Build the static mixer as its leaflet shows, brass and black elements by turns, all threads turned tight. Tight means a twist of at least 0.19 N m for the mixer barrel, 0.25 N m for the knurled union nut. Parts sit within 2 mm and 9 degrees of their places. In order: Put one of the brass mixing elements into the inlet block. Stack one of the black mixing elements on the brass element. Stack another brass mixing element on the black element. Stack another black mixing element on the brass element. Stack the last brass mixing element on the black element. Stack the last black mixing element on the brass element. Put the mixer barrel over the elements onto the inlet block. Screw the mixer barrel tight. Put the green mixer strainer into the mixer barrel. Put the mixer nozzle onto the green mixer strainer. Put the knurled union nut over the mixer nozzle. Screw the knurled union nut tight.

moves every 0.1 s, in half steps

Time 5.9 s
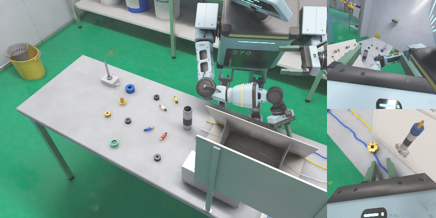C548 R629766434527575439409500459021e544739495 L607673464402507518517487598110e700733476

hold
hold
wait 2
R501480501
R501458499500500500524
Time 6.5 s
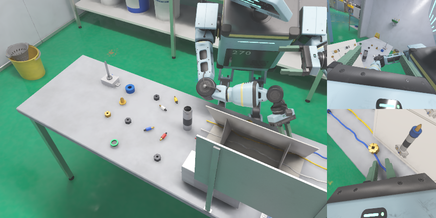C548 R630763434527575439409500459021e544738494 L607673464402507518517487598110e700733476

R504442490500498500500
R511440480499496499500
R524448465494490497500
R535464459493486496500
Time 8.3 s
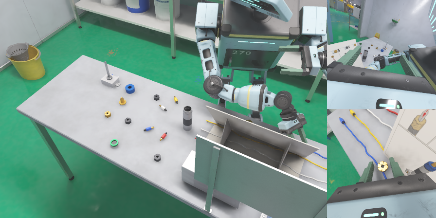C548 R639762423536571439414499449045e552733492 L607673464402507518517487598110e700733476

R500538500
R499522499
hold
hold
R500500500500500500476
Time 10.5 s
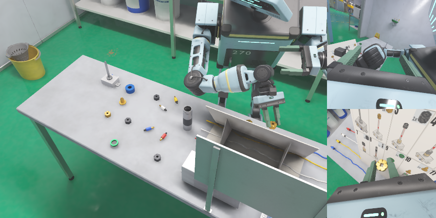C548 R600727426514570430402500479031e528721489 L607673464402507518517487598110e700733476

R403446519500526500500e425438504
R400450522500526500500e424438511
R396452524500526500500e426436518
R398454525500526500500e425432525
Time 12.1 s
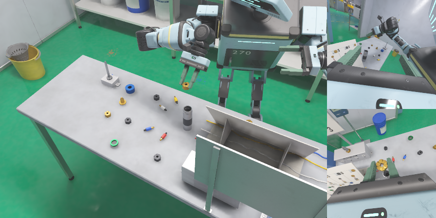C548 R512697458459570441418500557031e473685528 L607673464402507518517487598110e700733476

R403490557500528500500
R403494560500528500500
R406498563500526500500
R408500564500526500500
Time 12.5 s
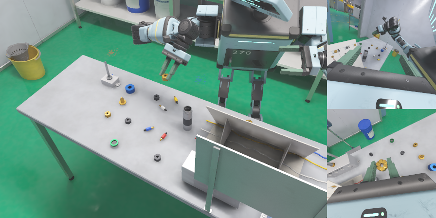C548 R490695471449570451431500572031e466687545 L607673464402507518517487598110e700733476

R409502568501528501500
R411506570501528501500
R413510570500526500500
R416512572500526500500
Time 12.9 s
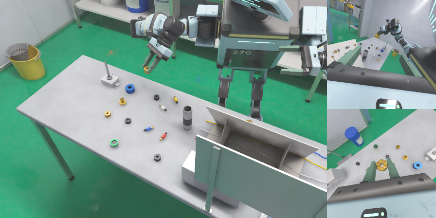C548 R470697486440570462447500585031e462691563 L607673464402507518517487598110e700733476

R418516577500526500500
R419518578500526500500
R422522578500526500500
R424526579500526500500e514516582
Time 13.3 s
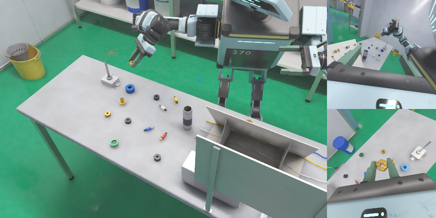C548 R453701503434570475465500594031e464693583 L607673464402507518517487598110e700733476

R428528581501524501500e518516577
R429530582501524501500e523514576
R432532582499524501500e527512574
R435538584500524500500e530514571
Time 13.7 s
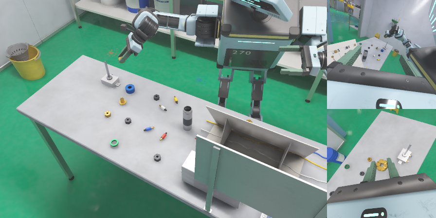C548 R437708521430570488483500599031e469697600 L607673464402507518517487598110e700733476

R438540584500522500500
R442542583500522500500
R448540577500522500500
R456538568500518500500
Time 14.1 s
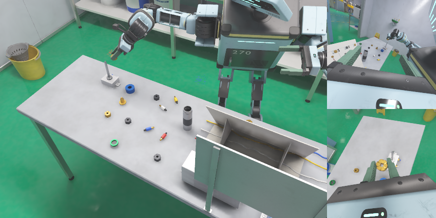C548 R424717539429570500500500600031e476698613 L607673464402507518517487598110e700733476

R468530552500514500500e519510529
R479520535500510500500
R489510517
R497504506
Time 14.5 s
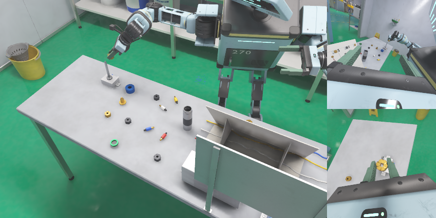C548 R419722548429570505508500600031e479699617 L607673464402507518517487598110e700732476

hold
hold
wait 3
R483500501
R463500504
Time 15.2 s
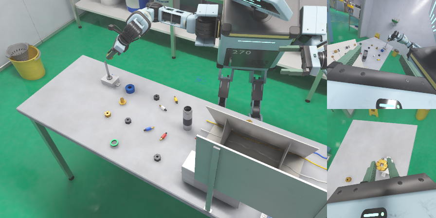C548 R416722548429570505507500600031e479699617 L607673464402507518517487598110e700732476

R456504506
R461506504499498501500
R476516502
R490524502
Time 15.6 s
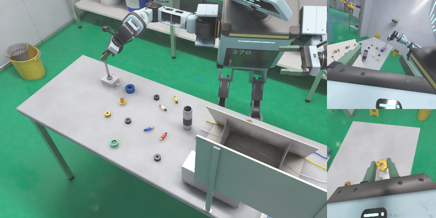C548 R409725549429570504506500600031e478699616 L607673464402507518517487598110e700732476

R497524500e501508501
R499524501
R501526501
R501532501
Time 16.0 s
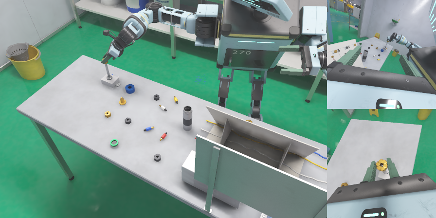C548 R409731549429570504507501600031e479700617 L607673464402507518517487598110e700733476

R499548499
R499562499e501508501
R499570499e500508500
R499570499e497510494
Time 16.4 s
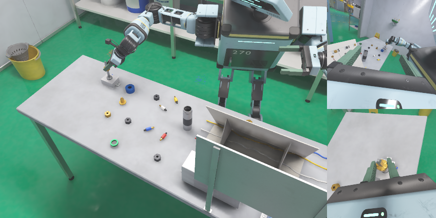C548 R409744549429570504507500600031e479701617 L607673464402507518517487598110e700733476

R499562499501500501500
R499556499
R499538499
R499524499500500500523
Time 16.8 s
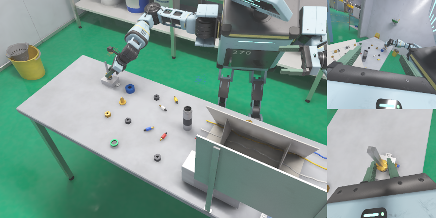C548 R409755549429570505506500600031e478701616 L607673464402507518517487598110e700733476

R499512499
hold
hold
hold
hold
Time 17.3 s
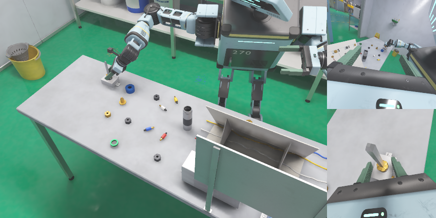C548 R409756549429570505506500600054e478701615 L607673464402507518517487598110e700733476

R515484498
R531470499
R537466496
R538470489499502499500e503506503
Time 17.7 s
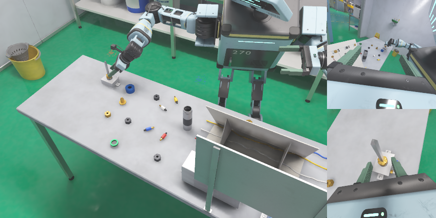C548 R415750548429570505506500600054e479700617 L607673464402507518517487598110e700733476

R544482467498504496500
R555490447500504494500
R568498432500504492500
R578504428501504490500
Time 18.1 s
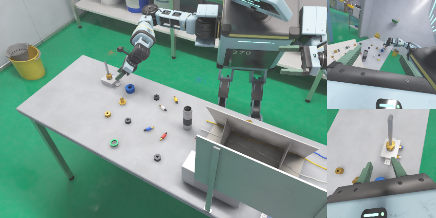C548 R429748536432573506509500600054e475701611 L607673464402507518517487598110e700733476

R585506432500504492500e462498432
R590508436500504492500e468500429
R594508443498504490500e470496426
R598508447498504490500e474494422
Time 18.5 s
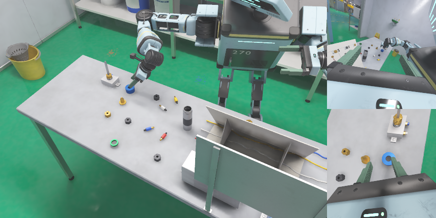C548 R449749522438578507512500599054e467700595 L607673464402507518517487598110e700733476

R602510455500504492500e477494419
R600508459500504492500
R596508467
R588508473500502494500
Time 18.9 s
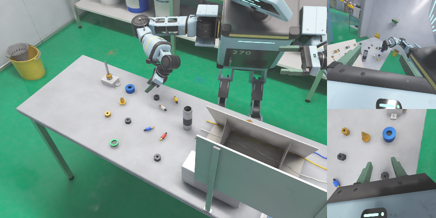C548 R470751514441580509515500599054e463698577 L607673464402507518517487598110e700733476

R567506483500502494500
R545504490
R523502496500500497500
R507502498
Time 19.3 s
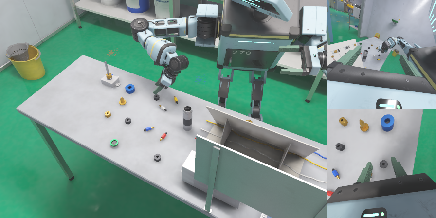C548 R479752512443582509515500599054e462697567 L607673464402507518517487598110e700733476

hold
hold
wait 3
R493514502
R487532502
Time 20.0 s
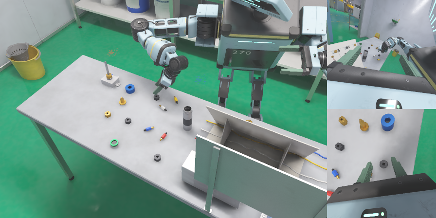C548 R478753512443582509515500599054e462697568 L607673464402507518517487598110e700733476

R490548502
R494556500
R499550499
R500538500
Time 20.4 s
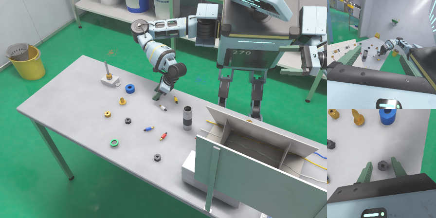C548 R477764513443582509515500599054e462699567 L607673464402507518517487598110e700733476

R500520500
hold
hold
R501500499500500500467
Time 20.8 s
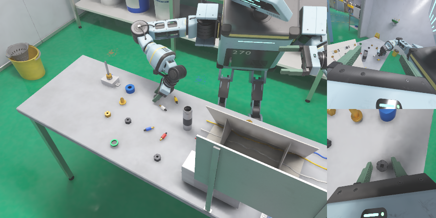C548 R477767513444582509515500599054e462700566 L607673464402507518517487598110e700733476

hold
R500500500
hold
hold
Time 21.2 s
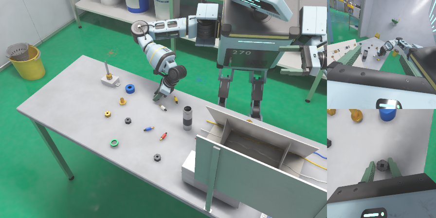C548 R477767513443582509515500599032e462700566 L607673464402507518517487598110e700733476

hold
hold
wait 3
R500486500
R496472502
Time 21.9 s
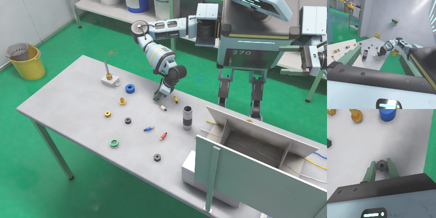C548 R477766513443582509515500599031e462700566 L607673464402507518517487598110e700733476

R481470509
R460476517
R437474526
R419466534
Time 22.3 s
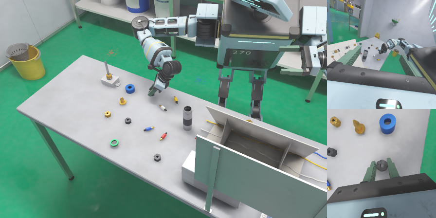C548 R468760516444582509515500599031e463698577 L607673464402507518517487598110e700733476

R412458539e519508594 Le500500500
R410454542e522514591
R411452543e524514577
R411450546500500500500
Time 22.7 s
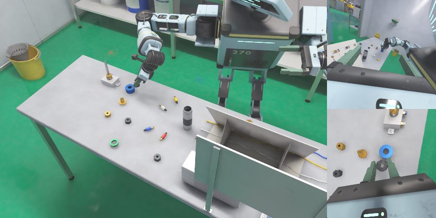C548 R449750525444582509515500599031e467700596 L607673464402507518517487598110e700733476

R417446546
R421442547
R425438548
R430434549500502500500e514508526
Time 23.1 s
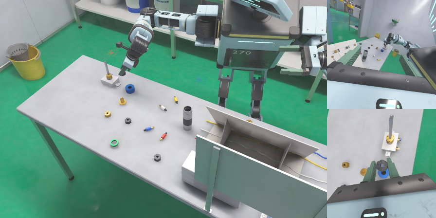C548 R431737535444582509515500599031e472701606 L607673464402507518517487598110e700733476

R438434552e511510518
R452440548
R469454539
R483472530500502503500
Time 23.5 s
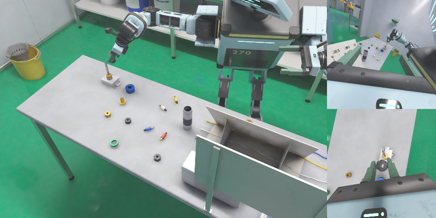C548 R420725545444583509516500599031e474702610 L607673464402507518517487598110e700733476

R491486516
hold
hold
hold
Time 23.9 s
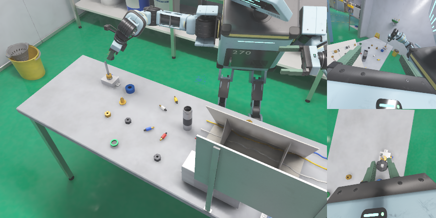C548 R419723547443582510517500599031e475702611 L607673464402507518517487598110e700733476

hold
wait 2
R480500504
R461500507
R454502509
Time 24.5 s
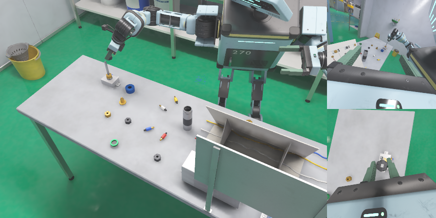C548 R414723548444582510517500599031e475701610 L607673464402507518517487598110e700733476

R458506507500500500500
R473516505
R490524502
R499524501
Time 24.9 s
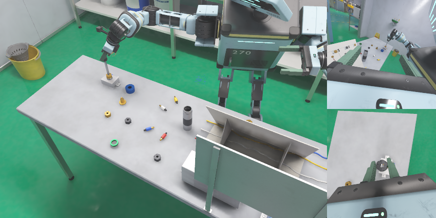C548 R408727549444582510517500599031e474701610 L607673464402507518517487598110e700733476

R500524500
R500532500
R500542500
R500558500
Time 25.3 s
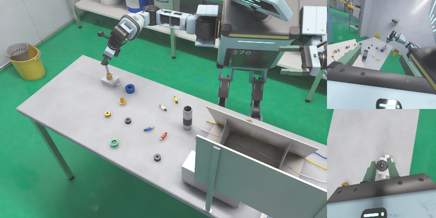C548 R408734549444582510517500599031e475701611 L607673464402507518517487598110e700733476

R500570500e502508504
R497568500e502510504
R497558500e500506503
R497542500e499502501
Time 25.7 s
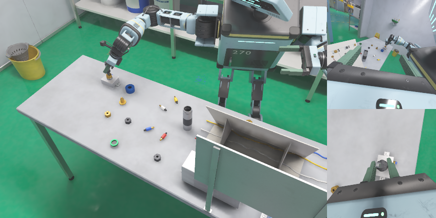C548 R409748549444582510517500599031e476702612 L607673464402507518517487598110e700733476

R497528500500500500523e497502500
R497514500e501504499
hold
hold
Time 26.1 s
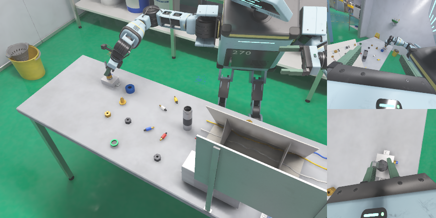C548 R409752549444582510517500599031e476703612 L607673464402507518517487598110e700733476

hold
hold
hold
hold
hold
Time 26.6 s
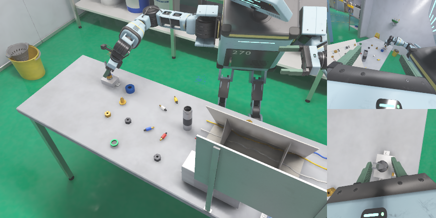C548 R408752549444582510517500599054e476703612 L607673464402507518517487598110e700733476

hold
R514480497
R530460495
R539450487
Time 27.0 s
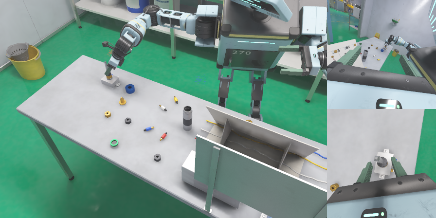C548 R412746548444582510517500599054e476702613 L607673464402507518517487598110e700733476

R543452474
R542468446501500501500e479496470
R537486419502498504500e465496443
R526504401502496504500e459490427
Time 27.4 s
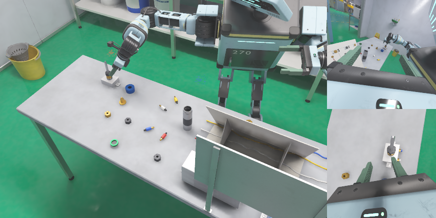C548 R421740535442581509516500599054e472701607 L607673464402507518517487598110e700733476

R517516393502494504500e461486415
R509520388500490506500e467486406
R500520385500486506500e472488406
R492518389500482506500
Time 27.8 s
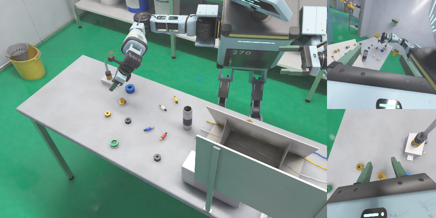C548 R422745510438578505507500600054e465698587 L607673464402507518517487598110e700733476

R485518390499478507500
R475520398499474507500
R473522409499472507500
R476524434499476504500
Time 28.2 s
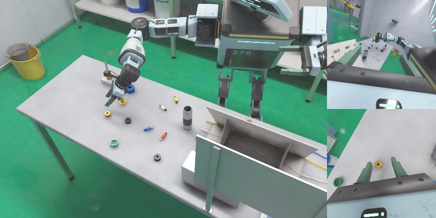C548 R417750489435575493489500599054e462697570 L607673464402507518517487598110e700733476

R483522460499484501500
R489512482499492501500
R497504497499496501500
hold
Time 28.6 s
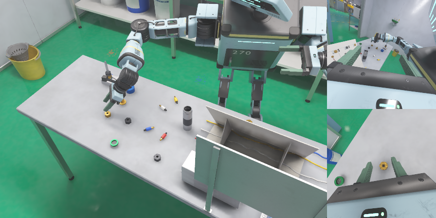C548 R415752485435575489483500599054e462698567 L607673464402507518517487598110e700733476

hold
hold
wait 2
R494514497
R488532495
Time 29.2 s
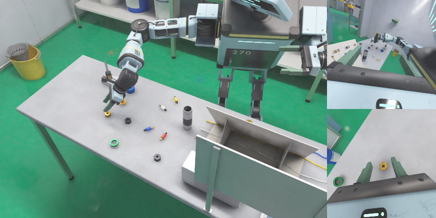C548 R415754485435575489483500599054e462698567 L607673464402507518517487598110e700733476

R490548496
R496556499
R500550500e499504486
R500538500e499498486
